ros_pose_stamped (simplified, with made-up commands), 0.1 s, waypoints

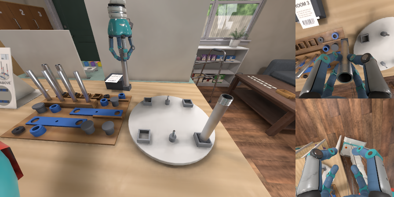R 299 -401 1141, 0 0 -100, -87 49 0, 46, tips 0 -30 123, 30 0 123, 0 30 123, -30 0 123. L 466 364 1023, 0 1 -100, 85 -52 0, 18, tips 0 16 122, 15 0 122, 0 -16 122, -16 0 122. Base. Head 32 36. Camera 150 46 1129, 69 43 -59, 53 -85 0
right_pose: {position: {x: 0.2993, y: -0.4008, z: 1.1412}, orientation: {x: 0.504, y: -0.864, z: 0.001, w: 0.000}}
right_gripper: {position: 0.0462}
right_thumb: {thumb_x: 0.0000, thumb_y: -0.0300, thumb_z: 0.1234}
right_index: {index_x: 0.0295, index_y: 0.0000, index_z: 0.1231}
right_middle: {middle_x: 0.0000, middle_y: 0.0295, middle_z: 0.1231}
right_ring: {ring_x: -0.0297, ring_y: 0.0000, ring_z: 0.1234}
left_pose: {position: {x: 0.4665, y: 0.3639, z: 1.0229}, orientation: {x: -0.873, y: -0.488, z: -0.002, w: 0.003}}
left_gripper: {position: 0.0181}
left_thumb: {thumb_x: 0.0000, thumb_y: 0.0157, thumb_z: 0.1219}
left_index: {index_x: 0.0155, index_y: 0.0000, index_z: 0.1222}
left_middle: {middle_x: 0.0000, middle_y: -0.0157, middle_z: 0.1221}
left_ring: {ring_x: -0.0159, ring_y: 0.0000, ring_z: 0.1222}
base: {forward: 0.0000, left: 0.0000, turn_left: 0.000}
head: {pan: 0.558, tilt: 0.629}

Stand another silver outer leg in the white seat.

right_pose: {position: {x: 0.2993, y: -0.4007, z: 1.1404}, orientation: {x: 0.500, y: -0.866, z: 0.001, w: 0.000}}
right_gripper: {position: 0.0461}
right_thumb: {thumb_x: 0.0000, thumb_y: -0.0301, thumb_z: 0.1234}
right_index: {index_x: 0.0300, index_y: 0.0000, index_z: 0.1235}
right_middle: {middle_x: 0.0000, middle_y: 0.0300, middle_z: 0.1235}
right_ring: {ring_x: -0.0300, ring_y: 0.0000, ring_z: 0.1235}
left_pose: {position: {x: 0.4952, y: 0.2946, z: 1.0322}, orientation: {x: -0.873, y: -0.488, z: -0.001, w: 0.003}}
left_gripper: {position: 0.0042}
left_thumb: {thumb_x: 0.0000, thumb_y: -0.0047, thumb_z: 0.1092}
left_index: {index_x: -0.0155, index_y: 0.0000, index_z: 0.0997}
left_middle: {middle_x: 0.0000, middle_y: 0.0152, middle_z: 0.1001}
left_ring: {ring_x: 0.0146, ring_y: 0.0000, ring_z: 0.1005}
head: {pan: 0.554, tilt: 0.629}
